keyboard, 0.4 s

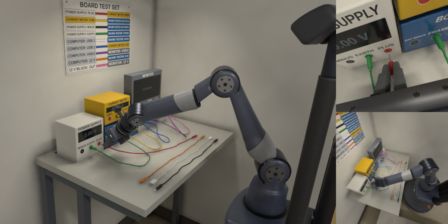R -221 515 1076, -57 74 36, 53 0 85, 9. Base. Camera 569, 2 32 95, 100 -6 0

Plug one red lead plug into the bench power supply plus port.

> a15 f1 w10 j1 x9
